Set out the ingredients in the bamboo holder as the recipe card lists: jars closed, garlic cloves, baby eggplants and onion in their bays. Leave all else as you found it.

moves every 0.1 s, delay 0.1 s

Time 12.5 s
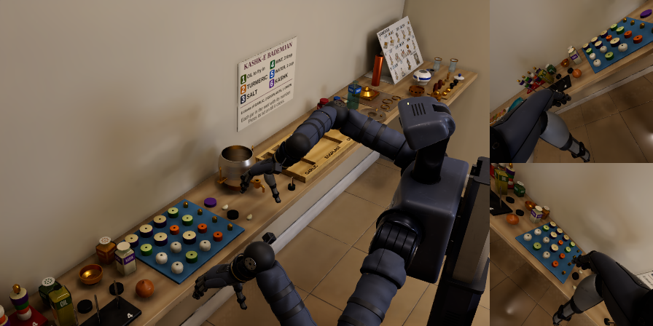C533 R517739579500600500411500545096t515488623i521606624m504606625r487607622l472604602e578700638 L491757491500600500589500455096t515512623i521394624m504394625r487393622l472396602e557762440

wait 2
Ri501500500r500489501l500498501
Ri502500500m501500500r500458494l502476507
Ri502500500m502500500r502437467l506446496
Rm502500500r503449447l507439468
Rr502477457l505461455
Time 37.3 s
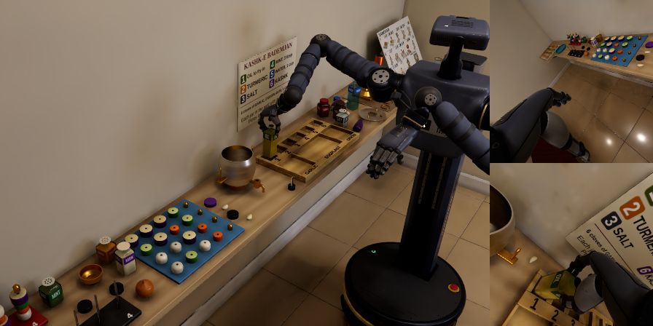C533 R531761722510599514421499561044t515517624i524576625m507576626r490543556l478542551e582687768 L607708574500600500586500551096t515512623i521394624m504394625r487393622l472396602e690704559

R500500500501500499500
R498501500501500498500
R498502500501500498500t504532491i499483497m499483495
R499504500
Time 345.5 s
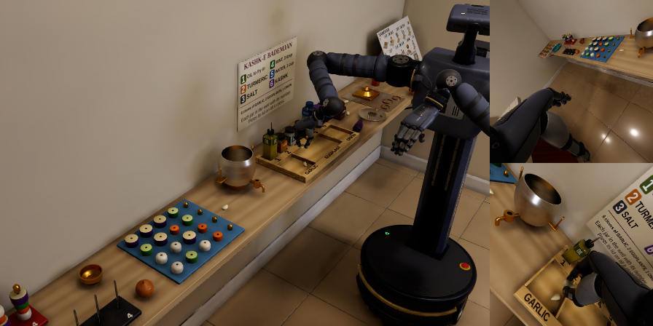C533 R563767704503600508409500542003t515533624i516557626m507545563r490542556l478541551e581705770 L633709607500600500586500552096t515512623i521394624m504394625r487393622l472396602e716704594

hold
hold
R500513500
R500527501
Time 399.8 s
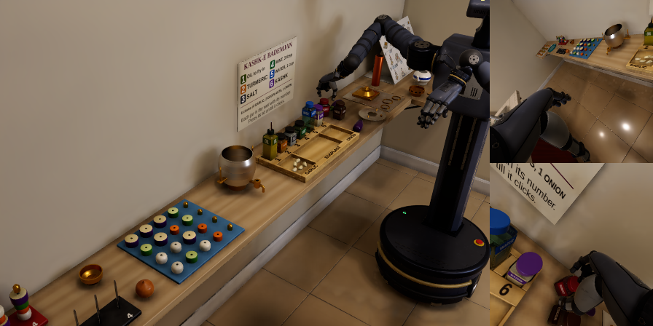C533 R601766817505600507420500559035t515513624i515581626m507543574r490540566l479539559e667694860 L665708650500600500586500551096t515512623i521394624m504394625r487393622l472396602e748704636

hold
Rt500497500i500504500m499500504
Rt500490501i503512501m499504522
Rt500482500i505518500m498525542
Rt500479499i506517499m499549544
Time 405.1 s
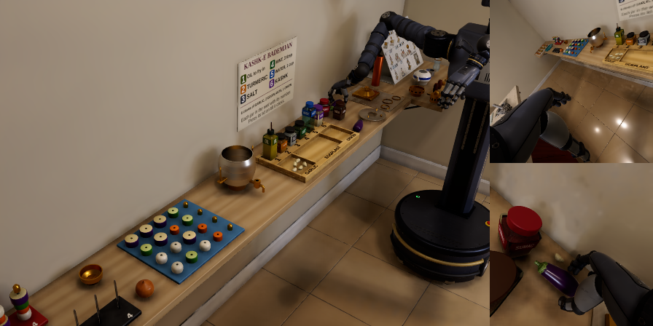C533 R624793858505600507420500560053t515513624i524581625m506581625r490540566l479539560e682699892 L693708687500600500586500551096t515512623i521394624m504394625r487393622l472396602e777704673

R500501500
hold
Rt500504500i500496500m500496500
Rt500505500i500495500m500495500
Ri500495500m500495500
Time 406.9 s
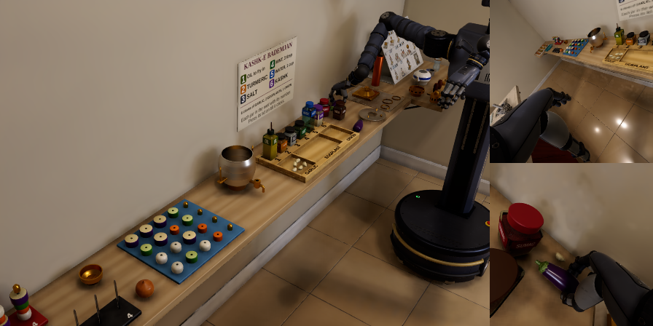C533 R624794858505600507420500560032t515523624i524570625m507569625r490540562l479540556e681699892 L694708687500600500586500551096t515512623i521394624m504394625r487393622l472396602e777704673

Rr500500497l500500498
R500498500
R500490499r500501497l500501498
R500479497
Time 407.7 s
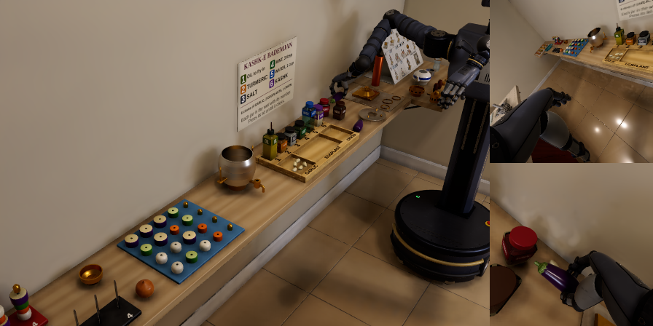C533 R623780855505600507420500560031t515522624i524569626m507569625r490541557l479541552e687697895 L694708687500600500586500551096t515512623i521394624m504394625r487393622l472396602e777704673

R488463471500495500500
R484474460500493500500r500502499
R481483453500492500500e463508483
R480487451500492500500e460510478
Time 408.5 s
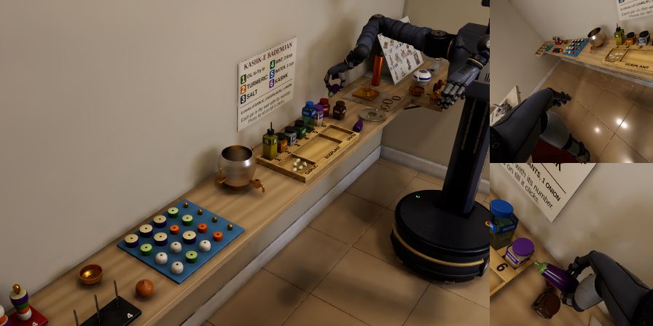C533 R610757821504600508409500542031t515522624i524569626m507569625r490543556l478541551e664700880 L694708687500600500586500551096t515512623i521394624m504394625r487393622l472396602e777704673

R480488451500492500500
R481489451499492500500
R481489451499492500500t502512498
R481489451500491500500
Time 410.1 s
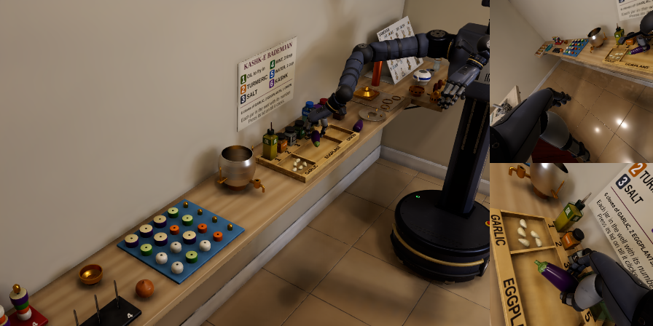C533 R580781744500600509400500499031t516522625i524569626m507569625r490543556l478541551e637714813 L694708687500600500586500551096t515512623i521394624m504394625r487393622l472396602e777704673

R495520489
R497512495
hold
R500501500
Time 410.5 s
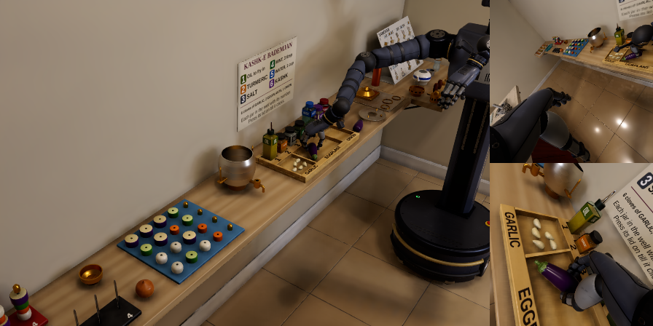C533 R577790738499600509400500496031t516522625i524569626m507569625r490543556l478541551e639719804 L694708687500600500586500551096t515512623i521394624m504394625r487393622l472396602e777704673

hold
hold
Rt500506499i499497499m500498499
Rt499500500i500499500m500499500
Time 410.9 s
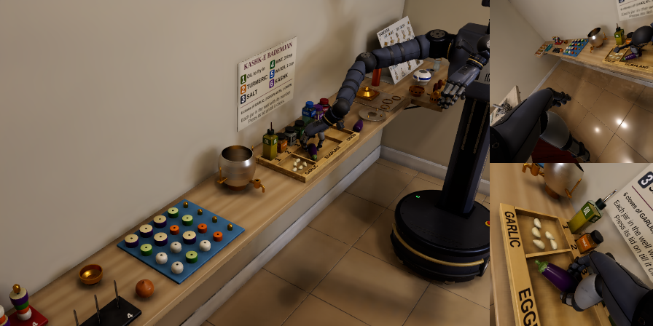C533 R577791738499600509400499496031t516522625i524569626m507569625r490543556l478541551e639719804 L694708687500600500586500551096t515512623i521394624m504394625r487393622l472396602e777704673

Rt500499500i500502500m500502500
Rt500498500i500503500m500503500
Rt500497500i500504500m500504500
Rt500493500i500508500m500508500r500499502l500499501
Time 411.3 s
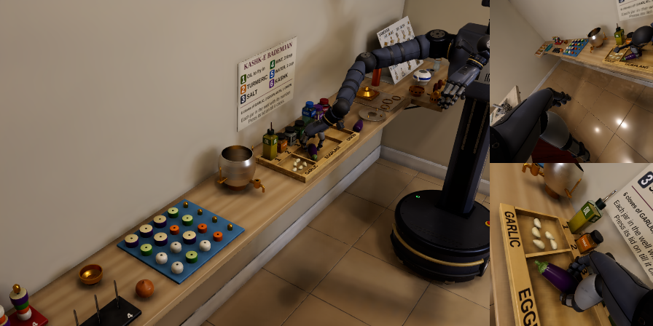C533 R577791738499600509400499496037t516520625i524572626m507571625r490543556l478541551e639719804 L694708687500600500586500551096t515512623i521394624m504394625r487393622l472396602e777704673

Rr500497503l501497503
Rt499496500r500499505l501498505
Rr500499503l500499503
Rt499500500m499501500r500501505l500500502
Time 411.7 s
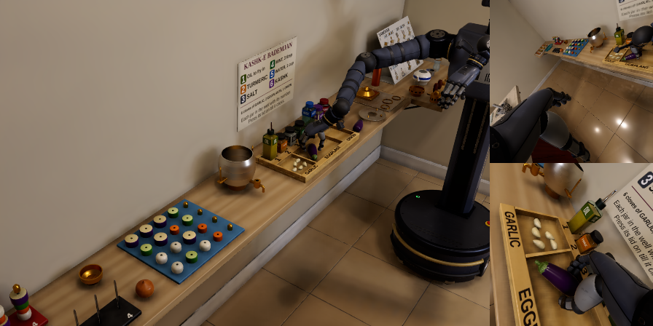C533 R577791738499600509400499496050t515514625i524579626m507579625r490541560l479539555e639719804 L694708687500600500586500551096t515512623i521394624m504394625r487393622l472396602e777704673

R501495500r500499505l500501503
R501485500r500499505
R501474502t500506500i500495500m500495500l501500503
R502465506
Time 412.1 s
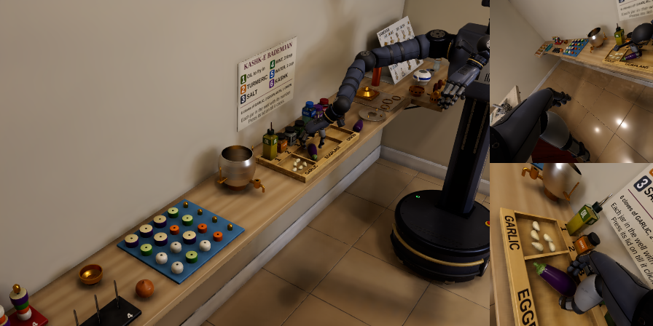C533 R578786738499600509400499496050t515514625i524579626m506579625r490540566l478540558e638718805 L694708687500600500586500551096t515512623i521394624m504394625r487393622l472396602e777704673

R505462515501500499500i500494500m500495500
R509465528502500499500t500503500i500498500m500499500
R513468537502500500500t500507498i499496499m500497499r500500498l500500499
R514469541503501500500t500502500i500498500m500499500r500501500l500500501
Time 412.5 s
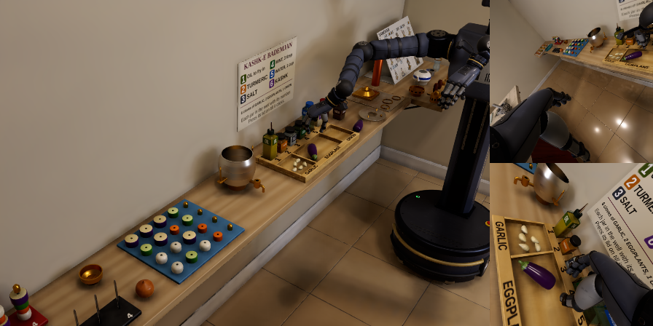C533 R581771747499599510400500496039t515520625i524573626m506574625r490540566l479539559e636711815 L694708687500600500586500551096t515512623i521394624m504394625r487393622l472396602e777704673

R514469541503501499500i500499500m500499500r500501500l500500501
R515470540503501499500i500501500r500500501
R515472541503501499500t500499500
R515475543503501499500
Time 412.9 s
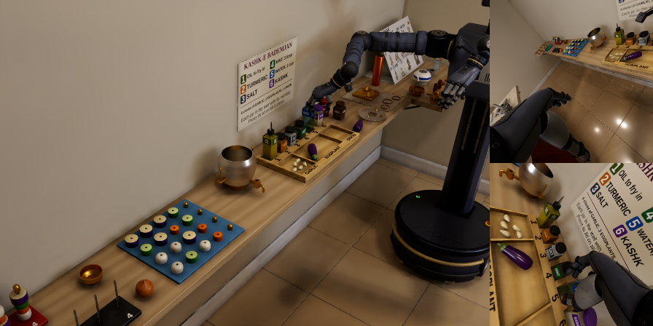C533 R587757765499599514400500497036t515521625i524572625m506573625r490540566l479539560e637705834 L694708687500600500586500551096t515512623i521394624m504394625r487393622l472396602e777704673

R516483546504501500500
R517494548504501500500
R517505549504501499500
R517512548503501499500
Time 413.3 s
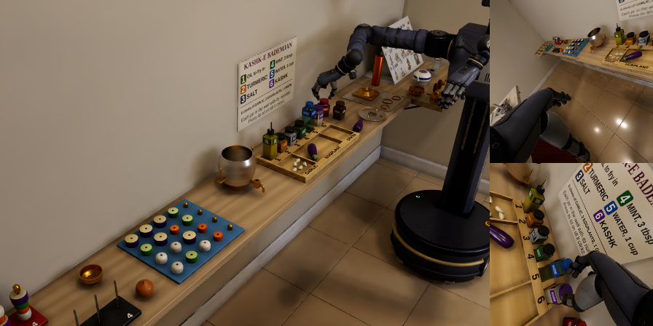C533 R594752786499598519400499498036t515521625i524572625m506573625r490540566l479539560e643702852 L694708687500600500586500551096t515512623i521394624m504394625r487393622l472396602e777704673

R516514547503501499500
R516514547504501499500
R517515547504500500500e527497534
R517515547503501500500e530498534
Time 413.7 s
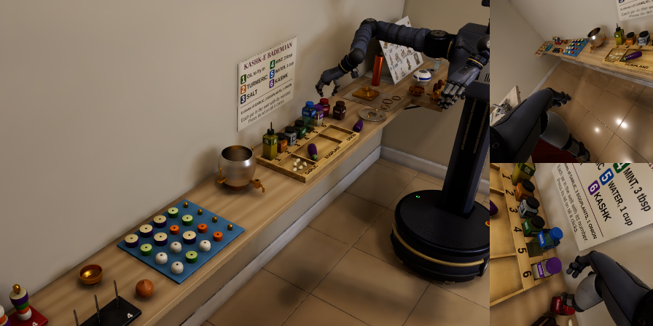C533 R601758808500597524400500500036t515521625i524572625m506573625r490540566l479539560e653701869 L694708687500600500586500551096t515512623i521394624m504394625r487393622l472396602e777704673

R517515547503501500500e533497532
R517514547503501500500
R517515548504501499500
R516516547504501499500e534491523
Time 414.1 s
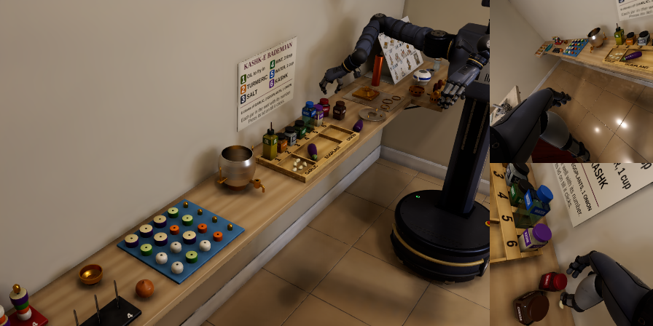C533 R608764829500596529400500501036t515521625i524572625m506573625r490540566l479539560e668699884 L694708687500600500586500551096t515512623i521394624m504394625r487393622l472396602e777704673

R515519542503501500500e530493518
R513524536502501500500e523495512
R510524527
R506519517501500500500
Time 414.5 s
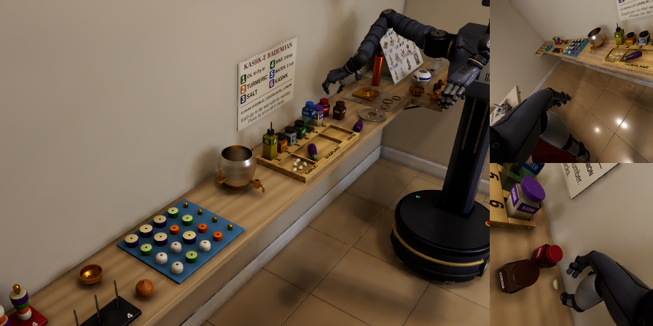C533 R614774847501595533400500502036t515521625i524572625m506573625r490540566l479539560e680696891 L694708687500600500586500551096t515512623i521394624m504394625r487393622l472396602e777704673

R503512510501500500500
R501506505
R501502502
hold
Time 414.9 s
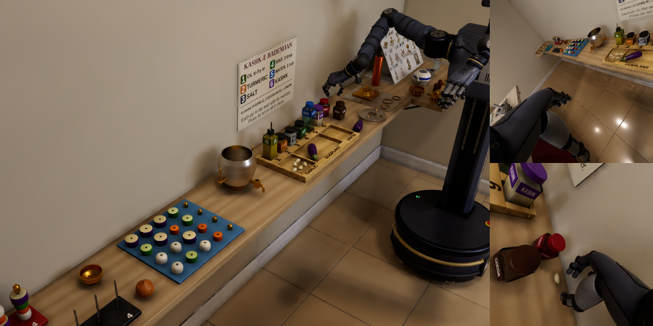C533 R615779851501594533400500502036t515521625i524572625m506573625r490540566l479539560e682695892 L694708687500600500586500551096t515512623i521394624m504394625r487393622l472396602e777704673

R500500500
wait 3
Rt500497501i499505502m500496498
Rt500487502i497512502m499483487
Rt500479501i496524501m499472467
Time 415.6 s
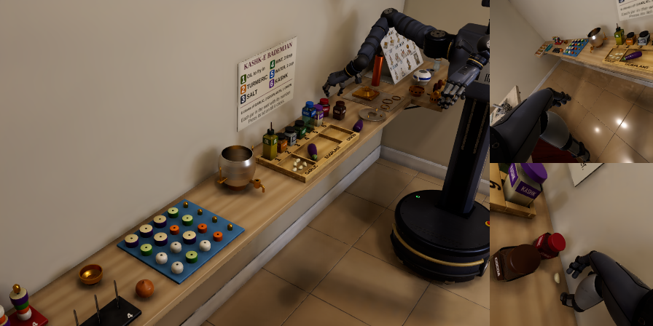C533 R616779851501594533400500502038t515519625i523576626m506570624r490540566l479539560e682695892 L694708687500600500586500551096t515512623i521394624m504394625r487393622l472396602e777704673

Rt500472498i493527497m500477459
Rm501489465
Rt500487497i496509497m501497485
Rm501499494
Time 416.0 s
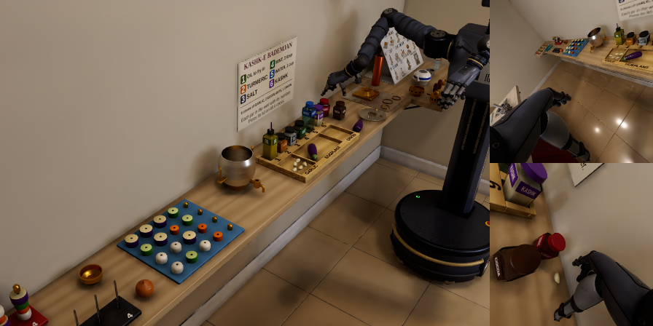C533 R616779851501594533400500502067t515491624i516603625m506543579r490540566l479539560e682695892 L694708687500600500586500551096t515512623i521394624m504394625r487393622l472396602e777704673

Rm500501497
R499501501t501503501i500496501m500501497
R492509506501501500500t500511502i500489502
R485517511t500511501i500488501
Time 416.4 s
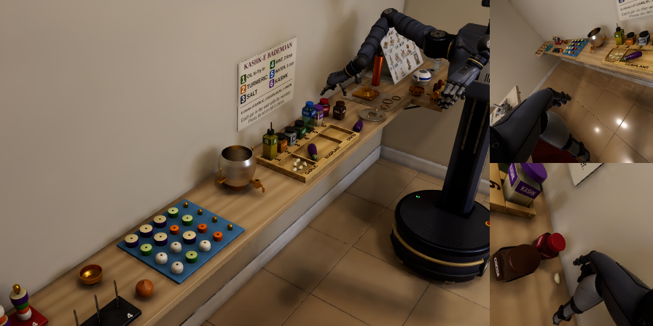C533 R615779851501594534400500502069t515489624i515603625m506544575r490540566l479539560e682695892 L694708687500600500586500551096t515512623i521394624m504394625r487393622l472396602e777704673

R485517511500501500500t500512500i500487500e491505496
R489513508500501500500t500510500i500489500e493505497
R493507504t500511500i500488500e496505498
R497503502t500513500i500488500e498502499
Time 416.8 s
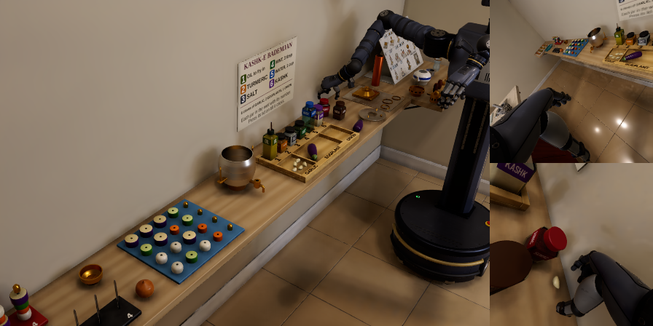C533 R609786856502594534400501504045t515505625i515586625m506544574r490540566l479539560e678697890 L693708687500600500586500551096t515512623i521394624m504394625r487393622l472396602e777704673

Rt500510500i500488500
Rt500510500i500495500
R500500500t500499500i500499500
Rt500503499i500494499m500500499r500500499l500500499
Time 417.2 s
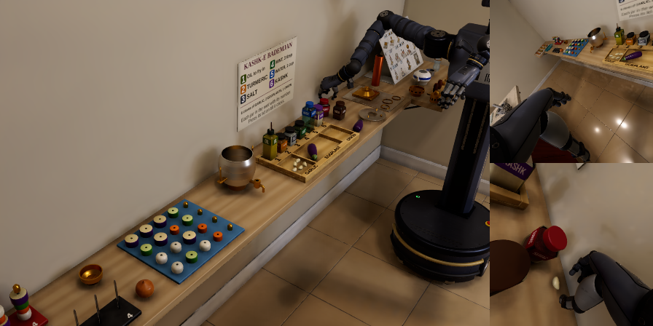C533 R609787856502594534400501504026t515518625i515574626m506543574r490540566l479539560e678697890 L694708687500600500586500551096t515512623i521394624m504394625r487393622l472396602e777704673

Rt500502500i500498500m500500499r499500500l501500500
Rt500505500m500500501r499500500l501500500
R500501500t500502500i500498500m500500501l501500500
R500507500500501501500t500502500i499500500l499500500
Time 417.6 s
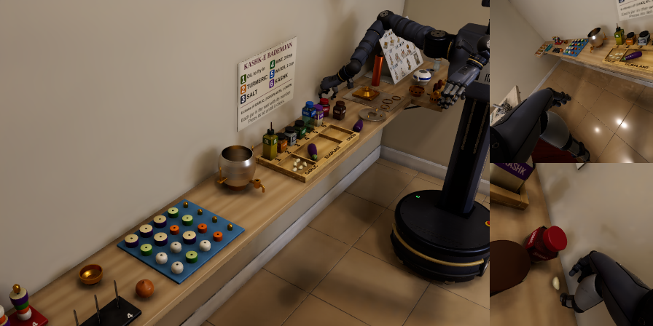C533 R609787856502594534400500504023t515520625i515572625m506543574r490540566l479539560e678697890 L694708687500600500586500551096t515512623i521394624m504394625r487393622l472396602e777704673

R500514500r501500500l499500500
R500518500i500501500l500500501
R500519500l501500500
R500515500
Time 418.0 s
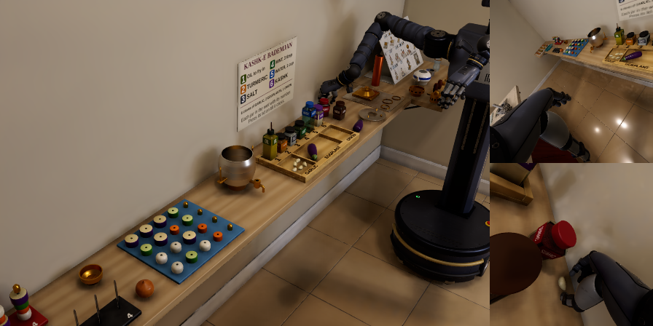C533 R608793856501594534400500505022t515521624i515572625m506543574r490540566l478539560e675698888 L694708687500600500586500551096t515512623i521394624m504394625r487393622l472396602e777704673

R500510500
hold
R500501500
hold
Rt500505500i500495500
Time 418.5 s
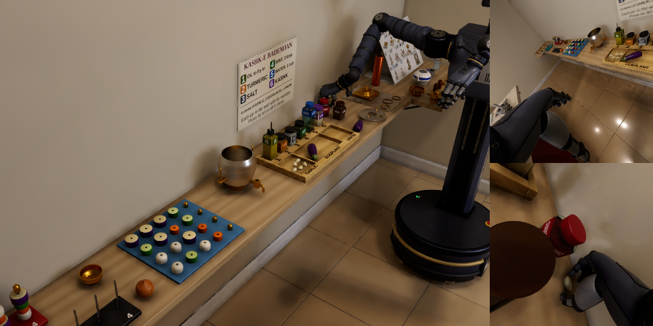C533 R608797856501594534400500505022t515521624i515572625m506543574r491540566l479539560e672699886 L694708687500600500586500551096t515512623i521394624m504394625r487393622l472396602e777704673

hold
Rt500505500
Rt501505500i500495500
Rt501505500i500495500
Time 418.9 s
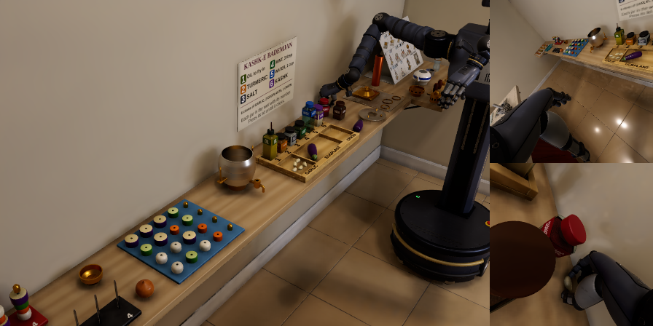C533 R608797856501594534400500505015t514525625i515568625m506543574r491540566l479539560e672699886 L694708687500600500586500551096t515512623i521394624m504394625r487393622l472396602e777704673

Rt501505500i500495500
Rt500505500i500495500
Rt500505500i500495500
Rt500506500i500494500
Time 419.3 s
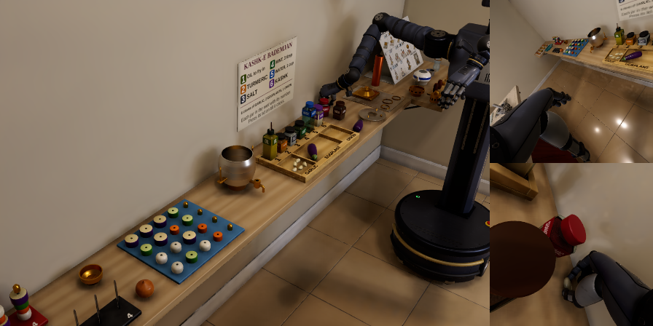C533 R608797856501594534400500505008t514530625i515562626m506543574r491540566l479539560e672699886 L694708687500600500586500551096t515512623i521394624m504394625r487393622l472396602e777704673

Rt501503499i500497499
R501501500t501508497i501493497m500500498r500500498l500500499
Rt502512496i502489496m500500497r500500497l500500497
Ri502489496m500500497l501500497
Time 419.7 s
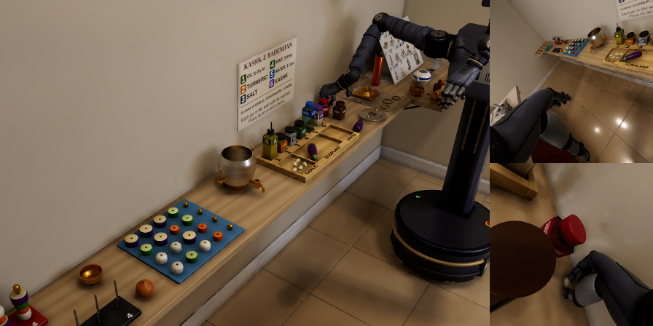C533 R608797856501594534400500505005t514531624i516560625m506544574r491540565l479539559e672699886 L694708687500600500586500551096t515512623i521394624m504394625r487393622l472396602e777704673

Rm500500497r500500497
Rt502511497m500500497r500500497l501501497
Rm500500497
Rm500500497r499500497l500500498
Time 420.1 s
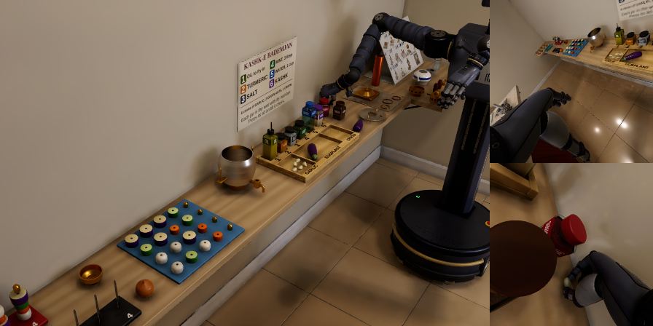C533 R608797856501594534400500505004t514532624i516559625m506544570r491540561l479540555e672699886 L694708687500600500586500551096t515512623i521394624m504394625r487393622l472396602e777704673

R500495500m500500497r499500497l500500498
R500486500e509498506
R499474497m500500497r500501498l500501498e513497508
R498465491e511496506
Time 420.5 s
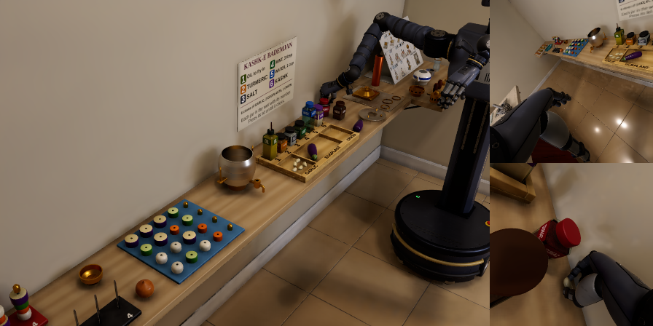C533 R608792856501594534400500505004t514532624i516559625m506544567r490540558l479540553e673698888 L693708687500600500586500551096t515512623i521394624m504394625r487393622l472396602e777704673

R497461482500501500500e506499503
R496461473t503512497m500501498r500501499l500501499
R495464467500502500500
R493469462
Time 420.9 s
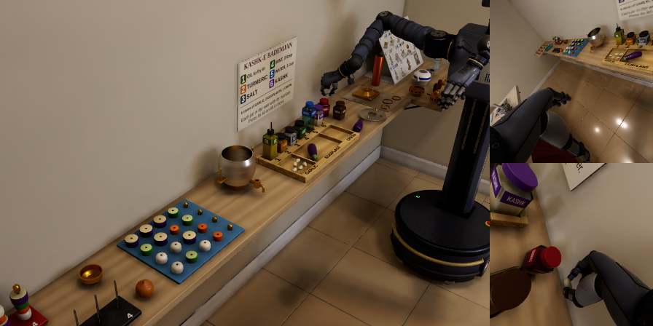C533 R607776846502594534400499506005t514532624i516559625m507545564r490541557l478541552e676698889 L694708687500600500586500551096t515512623i521394624m504394625r487393622l472396602e777704673

R492476458500502500500m500500499r500501499
R492484454500503500500
R492490452501503500500
R492491452501503500500
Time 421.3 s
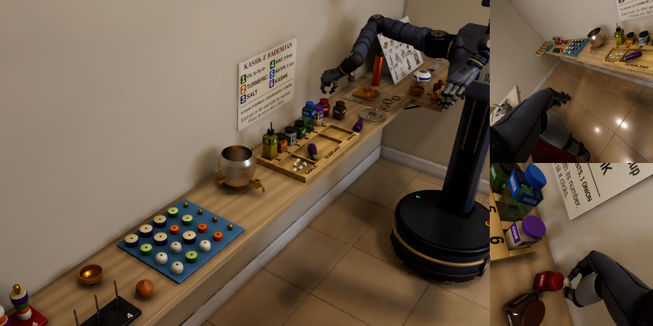C533 R604766827503594534401499510005t514532624i516559625m507545563r490542556l478542551e664699881 L694708687500600500586500551096t515512623i521394624m504394625r487393622l472396602e777704673

R492491452500503500500
R491490451500502500500
R492491451500502500500
R492492452500503500500e474502457
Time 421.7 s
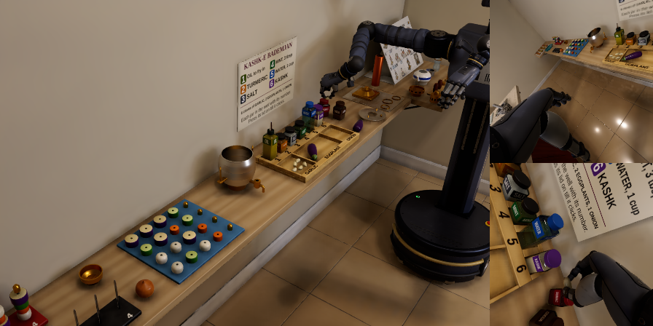C533 R600762806504594534401499514005t515532624i516559625m507545563r490542556l478542551e649702864 L694708687500600500586500551096t515512623i521394624m504394625r487393622l472396602e777704673

R491494451500503500500e476498454
R491496451500502500500e481500452
R492505453500502500500
R493518457500502500500
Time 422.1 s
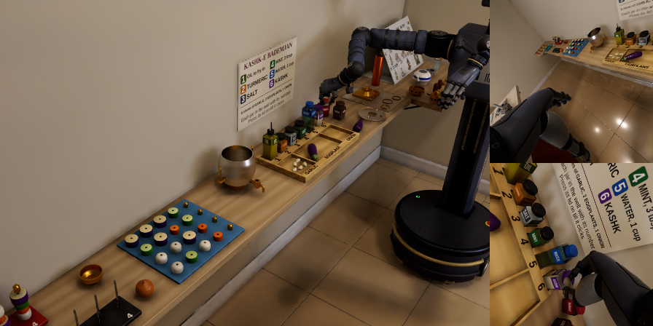C533 R597760784506594534402500518005t515532624i516559625m507545563r490542556l478542551e639703843 L694708687500600500586500551096t515512623i521394624m504394625r487393622l472396602e777704673

R494525462499502501500
R495527467499502501500
R496524473
R497519480500501500500
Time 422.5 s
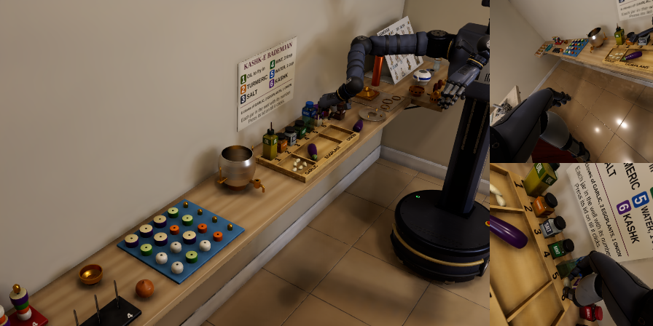C533 R594771767507594534402500521005t515532624i516559625m507545563r490542556l478542551e636707825 L694708687500600500586500551096t515512623i521394624m504394625r487393622l472396602e777704673

R498511488
R499504496
hold
hold
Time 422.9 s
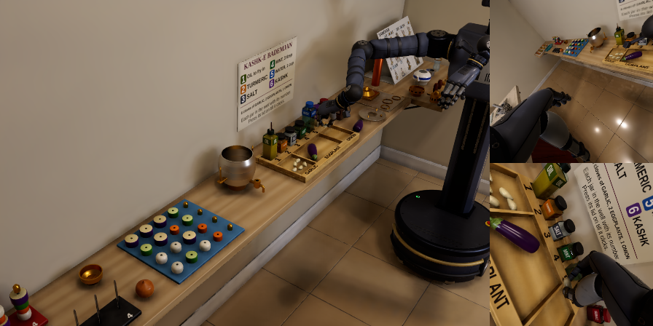C533 R594775763507594534402500522005t515532624i516559625m507545563r490542556l478542551e636710817 L694708687500600500586500551096t515512623i521394624m504394625r487393622l472396602e777704673

R500500500
B503500500
B511500500
B523500500
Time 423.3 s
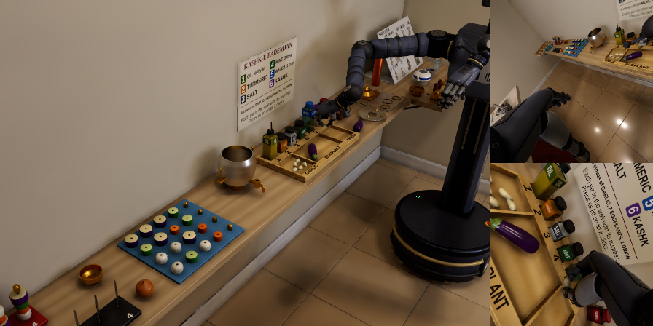C533 R593775762507594534402499522005t515532624i516559625m507545563r490542556l478542551e636710817 L693708687500600500586500551096t515512623i521394624m504394625r487393622l472396602e776704673

B535500500
B545500500
B552500500
B558500500
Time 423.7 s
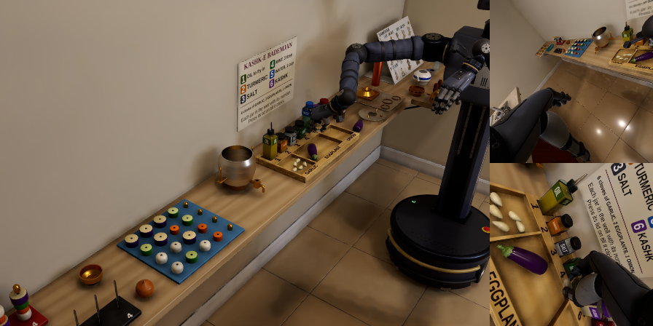C533 R583775749507594534402500522005t515532624i516559625m507545563r490542556l478542551e627710806 L683708673500600500586500551096t515512623i521394624m504394625r487393622l472396602e768704661

B562500500
B563500500
B562500500
B558500500
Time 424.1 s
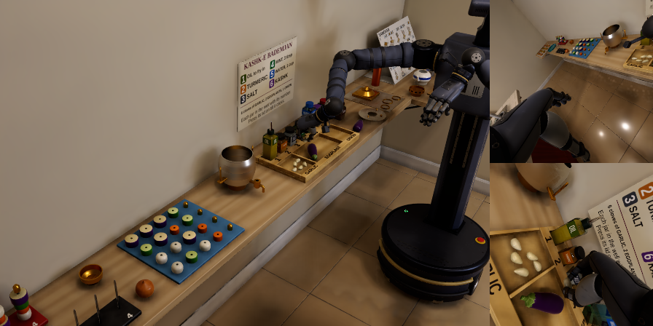C533 R566775727507594534402500522005t515532624i516559625m507545563r490542556l478542551e611710784 L666708651500600500586500551096t515512623i521394624m504394625r487393622l472396602e751704640

B552500501
B544500501
B534500500
B522500500
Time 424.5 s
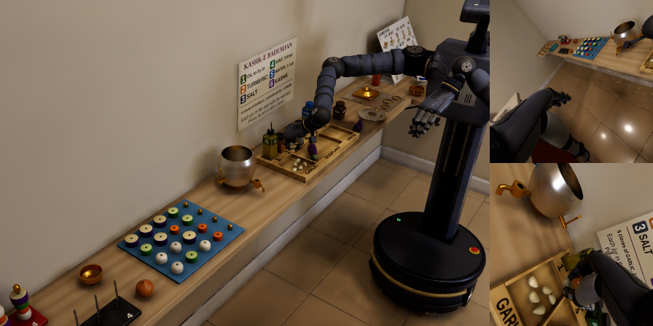C533 R553775709507594534402500522005t515532624i516559625m507545563r490542556l478542551e596710765 L653709634500600500586499552096t515512623i521394624m504394625r487393622l472396602e737704621

Rt504512496i501491497r499501499 B511500500
hold
hold
hold
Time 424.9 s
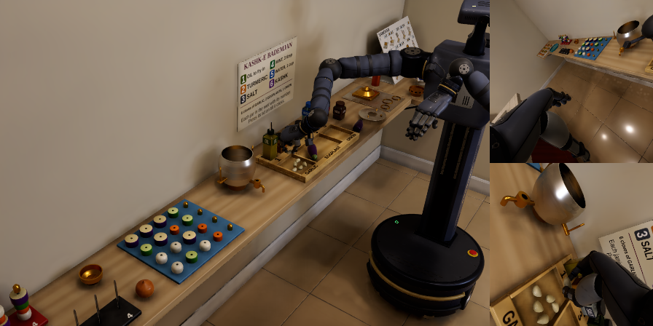C533 R550775706507594534402500522005t516533624i516560625m507545563r490543556l478542551e593710760 L650708631500600500586500552096t515512623i521394624m504394625r487393622l472396602e733704616

Rt501508498i501493498
Rt501505499i501496499m500500501r500500501
Rt500504499i500496499m500500502r500500502l501500501
Rm500499503r500499502l501499502
